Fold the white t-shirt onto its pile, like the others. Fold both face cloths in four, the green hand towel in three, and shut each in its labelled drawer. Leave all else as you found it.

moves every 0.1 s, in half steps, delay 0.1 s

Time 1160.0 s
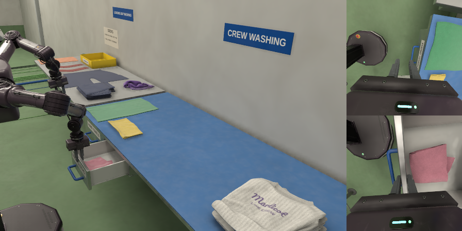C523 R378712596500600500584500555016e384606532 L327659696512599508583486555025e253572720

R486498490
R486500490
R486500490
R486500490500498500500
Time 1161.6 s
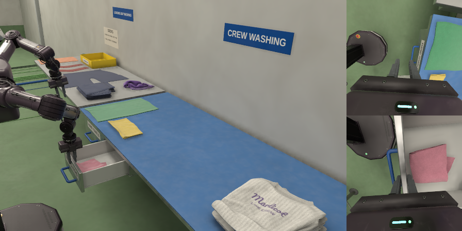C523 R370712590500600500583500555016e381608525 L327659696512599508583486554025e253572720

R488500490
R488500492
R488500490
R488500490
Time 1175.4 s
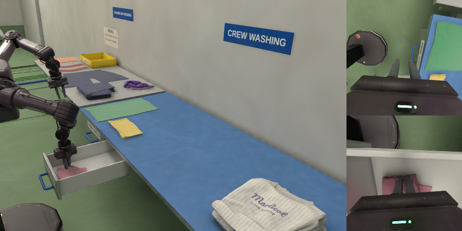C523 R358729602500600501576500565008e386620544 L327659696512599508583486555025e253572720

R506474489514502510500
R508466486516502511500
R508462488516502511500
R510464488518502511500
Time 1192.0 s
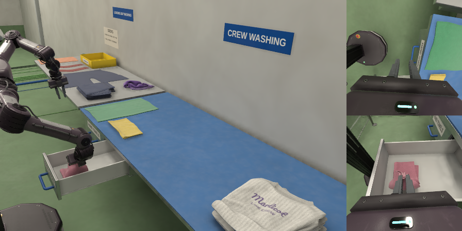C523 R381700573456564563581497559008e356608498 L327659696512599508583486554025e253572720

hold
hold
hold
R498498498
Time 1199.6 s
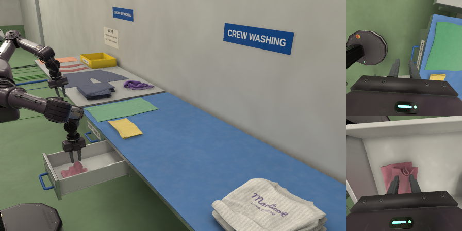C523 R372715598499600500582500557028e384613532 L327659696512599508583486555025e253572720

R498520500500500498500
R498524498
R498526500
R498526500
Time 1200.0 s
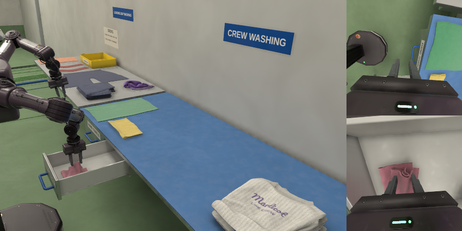C523 R372721598500600500582500557037e385615535 L327659696512599508583486554025e253572720

R498526498
R498524500
R498520498
R498514498
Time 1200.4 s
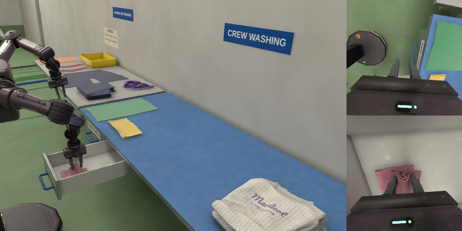C523 R372727598500600500582500557037e385617536 L327659696512599508583486554025e253572720

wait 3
R500500500
hold
hold
R498502498
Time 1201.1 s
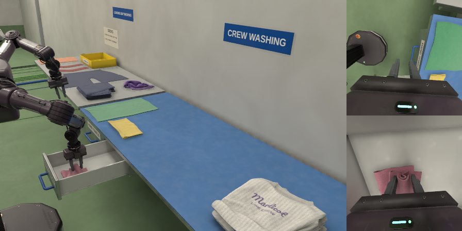C523 R372728598500600500582500557037e385618536 L327659696512599508583486555025e253572720

hold
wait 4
R500502500
hold
hold
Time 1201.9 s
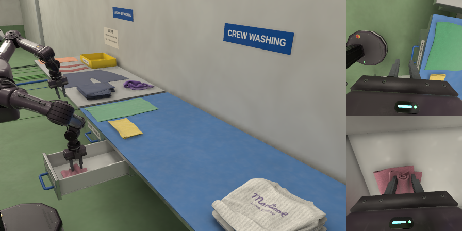C523 R372728598500600500582500557037e385618536 L327659696512599508583486555025e253572720

hold
R498500498500500500540
R493500497500500500540
R491500495500500500540
R488502492500500500540
R488502490500500498540
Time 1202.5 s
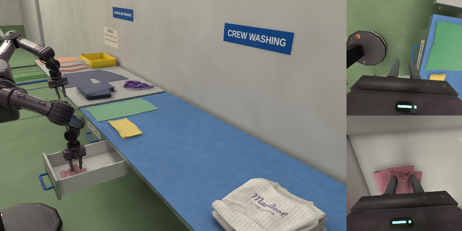C523 R371728597500600500582500557041e385618536 L327659696512599508583486555025e253572720

R488500492500500498530
R489500494
R491502494
hold
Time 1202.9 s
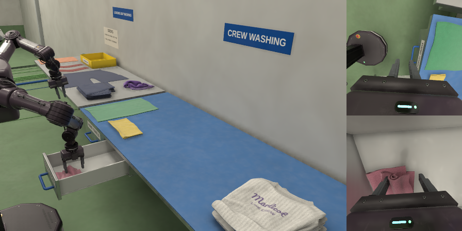C523 R369728596500600500582500557086e384618535 L327659696512599508583486554025e253572720

hold
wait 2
R502502502
R507502505
R512500510502500500500
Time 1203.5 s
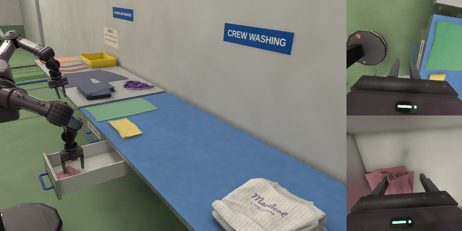C523 R369729595500600499582500557086e384618535 L327659696512599508583486555025e253572720

R517500513
R519500513
R518500511
R516500511
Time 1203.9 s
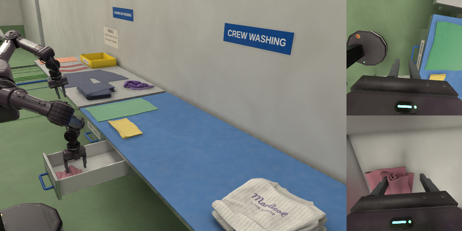C523 R373729598500600500582500557086e385618537 L327659696512599508583486555025e253572720

R514500512
R510500508
R505498505
R502484502
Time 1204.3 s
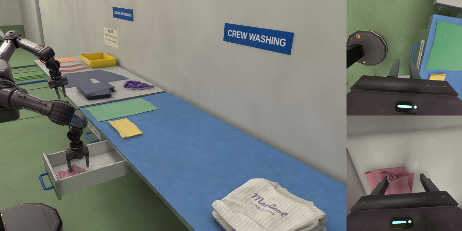C523 R375729599500600500582500557086e385618538 L327659696512599508583486554025e253572720

R502470500
R500460500
R496456499
R496462499
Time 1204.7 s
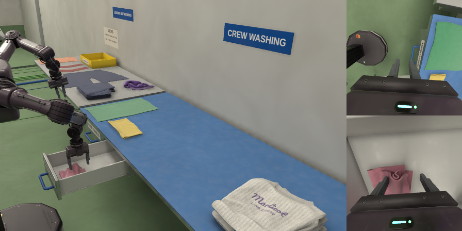C523 R375723600500600500582500557086e385616536 L327659696512599508583486554025e253572720

R497474496
R499486496
hold
R498500500
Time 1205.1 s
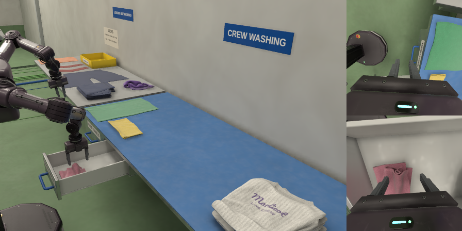C523 R375717599500600500582500557086e384614534 L327659696512599508583486555025e253572720

hold
hold
hold
R493500493498500500460
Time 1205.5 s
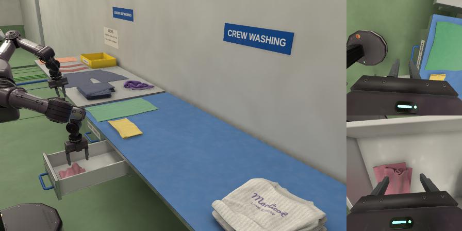C523 R375717599500600500582500557086e384614534 L327659696512599508583486555025e253572720

R486502488498500502460
R481506487498500502460
R481508487498502502500e501498506
R486510490e501498508
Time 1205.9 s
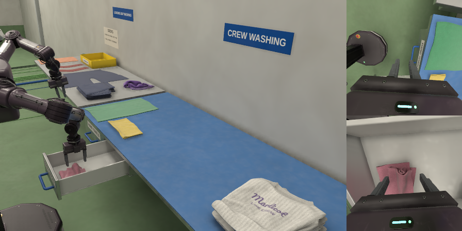C523 R371719597498600499582502556070e384614533 L327659696512599508583486554025e253572720

R493514495498500500472e503506506
R495518497
R498520498
R498524498
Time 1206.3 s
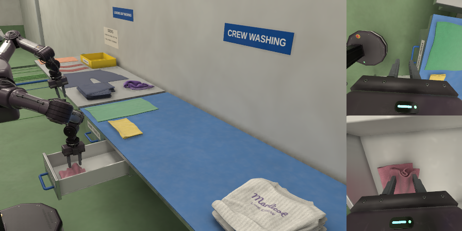C523 R371723596498600498582503556042e384616535 L327659696512599508583486555025e253572720

R498526498
R498522498
R498516498
hold
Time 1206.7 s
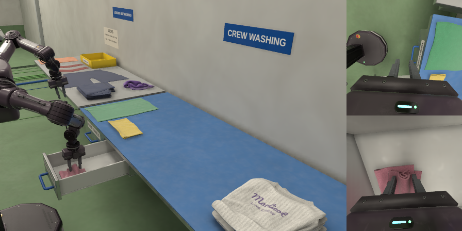C523 R370727596498600498582503557042e385618536 L327659696512599508583486554025e253572720

hold
R500500500
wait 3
R498502498
R498504498
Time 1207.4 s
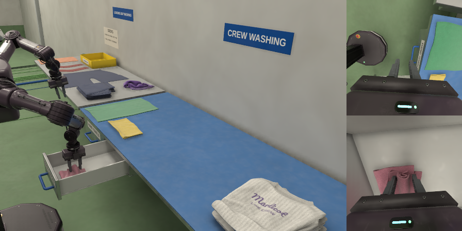C523 R370728596498600498582503556042e385618536 L327659696512599508583486555025e253572720

R498504500
R498504500
hold
hold
R498502498
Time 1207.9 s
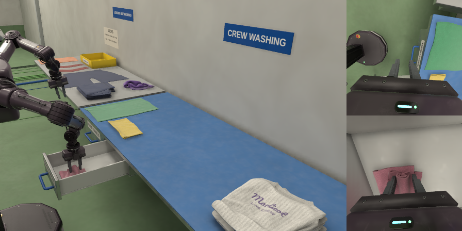C523 R370729596498600498582503556042e385619536 L327659696512599508583486555025e253572720

hold
R498504498
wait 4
R498502498502500500520
hold
R493504497502498502500
R491504495
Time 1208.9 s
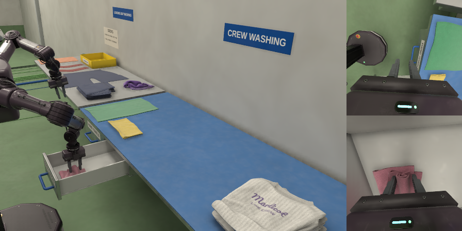C523 R370729596498600499582502557049e384619535 L327659696512599508583486555025e253572720

R488502492
R490502492
R491502494
hold
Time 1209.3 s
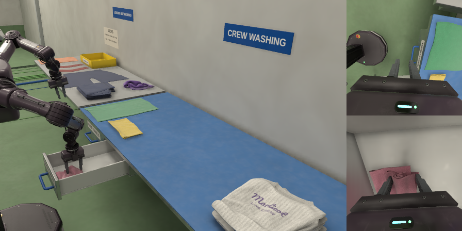C523 R369729595497600499582503557062e384619534 L327659696512599508583486555025e253572720

R495504497
hold
R498502498
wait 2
R502502502499500496500
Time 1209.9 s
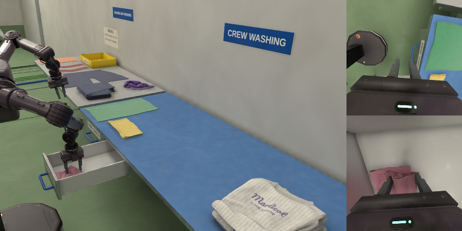C523 R368729595497600499582503557062e384619534 L327659696512599508583486555025e253572720

R509500503501502494500
R514500508
R516502509503500495500
R516502511503500495500
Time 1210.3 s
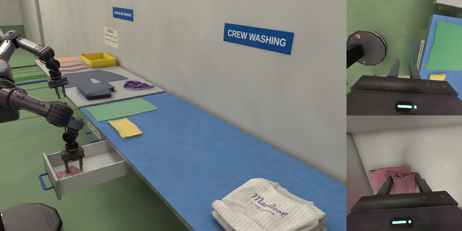C523 R370729596499600499582501557062e384619535 L327659696512599508583486554025e253572720

R516502511503500495500
R514502510
R509500506
R505488503
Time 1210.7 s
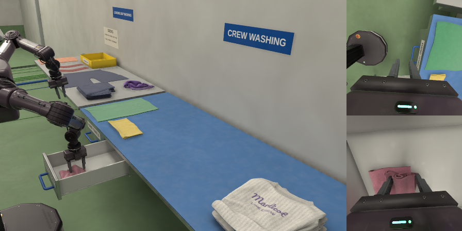C523 R373729598501600500582499557062e384619536 L327659696512599508583486555025e253572720

R502472500
R498460498500500500500
R495454497
R488458490498498500500
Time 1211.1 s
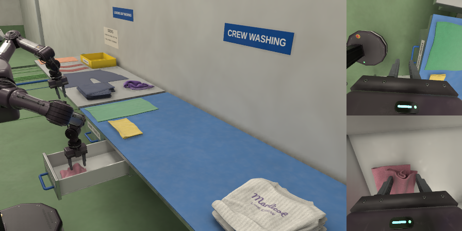C523 R374724598501600501582499557062e384617534 L327659696512599508583486554025e253572720

R482468481498496500500
R473480472500496500500
R467492465500496500500e489492472
R467502465500496500500e490494475
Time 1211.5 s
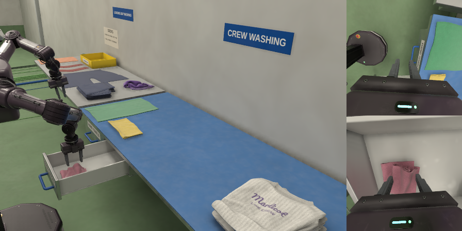C523 R369716593501600500581499559062e382614527 L327659696512599508583486554025e253572720

R472504470500496500500
R478506480
R490504490
R495502497
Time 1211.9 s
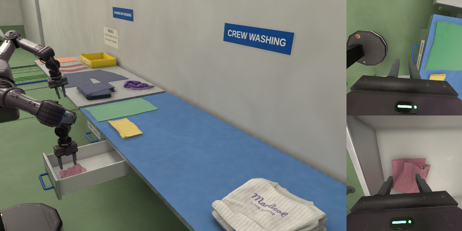C523 R364717588501600500580499561062e380614524 L327659696512599508583486555025e253572720

hold
hold
hold
R496502503500498500473
R495506505
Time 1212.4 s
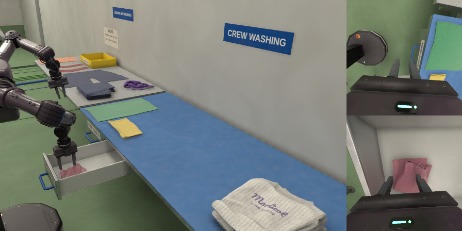C523 R364718588501600500579500561062e380614524 L327659696512599508583486554025e253572720

R495512507500496500500
R497516507
R498516502500498500500
R498516500
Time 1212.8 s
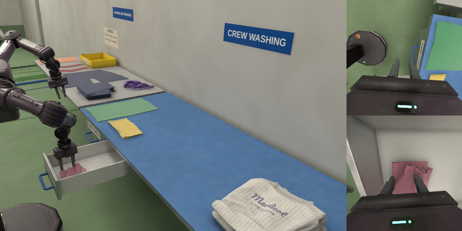C523 R363721589500600500578500563045e381615526 L327659696512599508583486555025e253572720

R496516501500498500500
R498518500
R498518500
R498516500502498500500
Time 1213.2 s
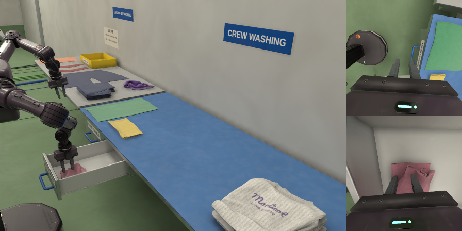C523 R363725589500600500577500563035e381617528 L327659696512599508583486554025e253572720

R498514500
R500510500
hold
hold
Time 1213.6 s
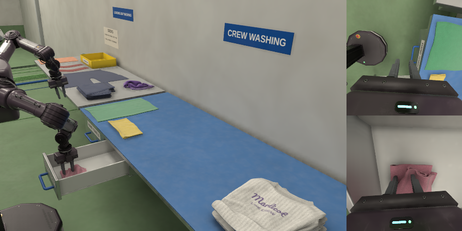C523 R363728589500600500577500564035e381618528 L327659696512599508583486555025e253572720

hold
R500500500498500500490
R502500502498500500490
R505500505500500500490
R505500507
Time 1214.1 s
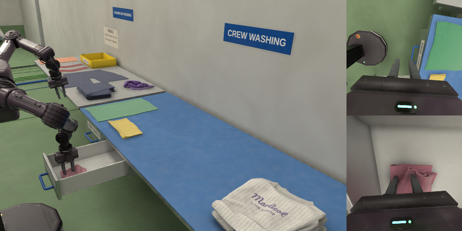C523 R364728590500600500577500564027e382618529 L327659696512599508583486555025e253572720

R505500505500500500490
R505498505500500500490
R503498504500500500492
R502500502500500500492
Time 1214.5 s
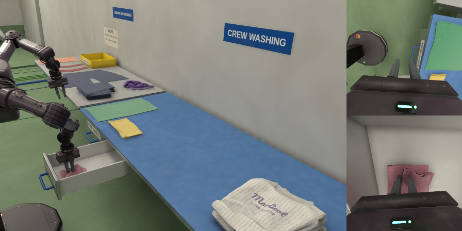C523 R365728591500600500577500564006e382618530 L327659696512599508583486554025e253572720

hold
hold
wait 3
R498494498
R498488498502502498500
